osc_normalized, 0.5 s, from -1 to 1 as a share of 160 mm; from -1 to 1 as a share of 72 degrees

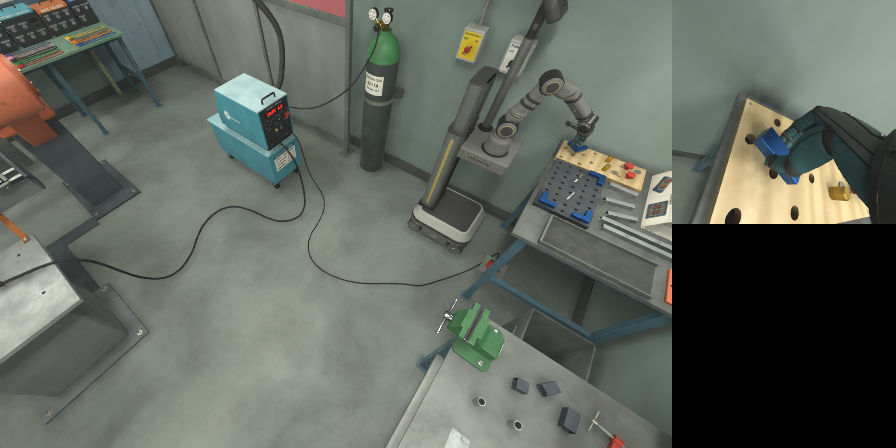R 403 228 249, -1 -3 -100, 46 89 -3, 18, tips 14 22 105, 14 53 105, 3 52 106. Base. Camera 150 -1578 1325, -36 43 -83, 78 62 -2

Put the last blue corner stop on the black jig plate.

[0.017, -0.161, 0.001, -0.027, -0.005, -0.437, 0.93, 0.000, 0.000, 0.000, 0.000, 0.000, 0.000, 0.000, 0.000, 0.000, 0.000, 0.000, 0.000]
